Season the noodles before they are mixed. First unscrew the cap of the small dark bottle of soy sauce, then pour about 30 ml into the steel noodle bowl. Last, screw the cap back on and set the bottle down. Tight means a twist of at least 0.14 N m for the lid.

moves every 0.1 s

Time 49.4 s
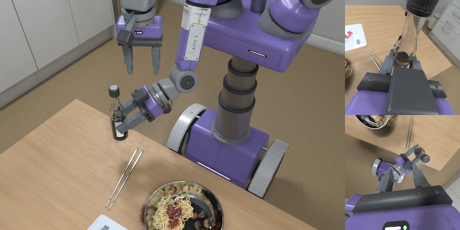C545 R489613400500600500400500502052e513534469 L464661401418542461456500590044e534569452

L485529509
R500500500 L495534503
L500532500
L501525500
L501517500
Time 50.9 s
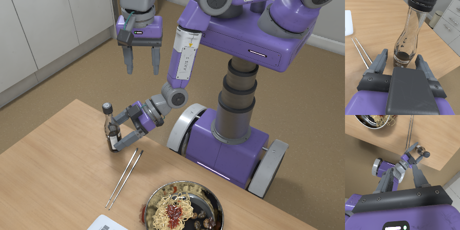C545 R489613400500600500400500502052e513534469 L460679403419542460455500589084e531587452

hold
hold
hold
L501499501
L509496504
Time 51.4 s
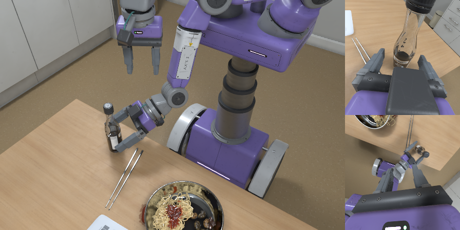C545 R489613400500600500400500502052e513534469 L460678404419542459455500589094e531587452

L519492509
L528486513e499477510
L533481516
L533473516
L529468514
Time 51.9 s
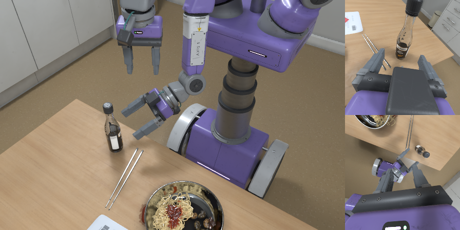C545 R489612400500600500400500502052e513535469 L477668412419542459455500589094e532569457

L522472510
L515480507
L508490503
L502497501
hold
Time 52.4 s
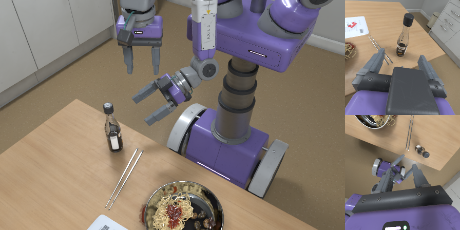C545 R489613400500600500400500502052e513535469 L482660414419542459455500589094e533564458

hold
L500500500
hold
hold
hold
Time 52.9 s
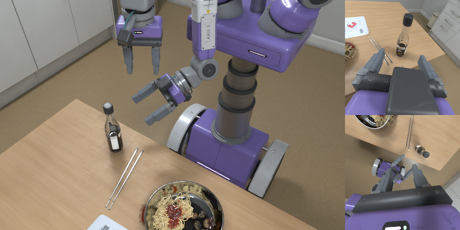C545 R489613400500600500400500502052e513535469 L482660414419542459455500589094e533564458

hold
hold
hold
hold
hold
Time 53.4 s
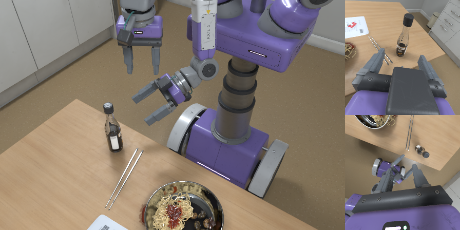C545 R489612400500600500400500502052e513535469 L482660414419542459455500589094e533564458

hold
hold
hold
hold
hold
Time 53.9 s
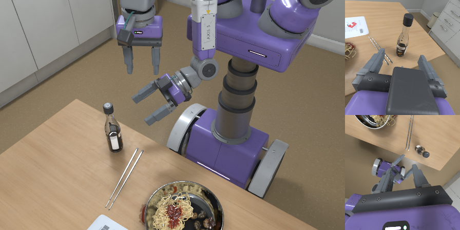C545 R489613400500600500400500502052e513535469 L482660414419542459455500589094e533564458

hold
hold
hold
hold
hold
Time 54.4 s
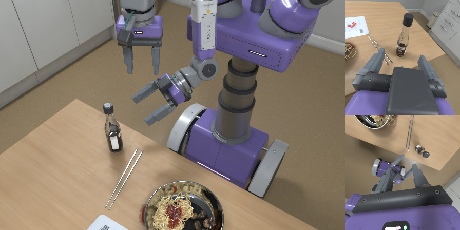C545 R489613400500600500400500502052e513535469 L482660414419542459455500589094e533564458

hold
hold
hold
hold
hold
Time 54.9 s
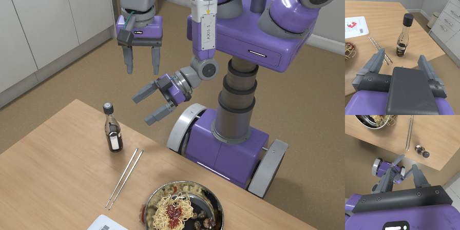C545 R489613400500600500400500502052e513535469 L482660414419542459455500589094e533564458

done
